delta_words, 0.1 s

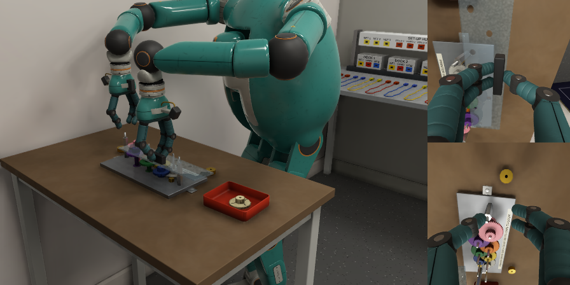R -268 389 1219, 1 100 1, 55 -1 83, 35, tips 0 -26 145, 12 26 147, -12 26 147. L -140 386 949, 1 100 0, -67 0 -74, 7, tips 0 12 145, 12 -12 146, -12 -12 146. Base. Camera 506, 0 35 94, 100 0 0

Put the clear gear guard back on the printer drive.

R left 16 down 21 away 21 ccw 2 open 1t500500500i500500500m500500500 L left 19 up 7 away 47 tipaway 0 close 7t500481491i500517492m500514494 B500500500
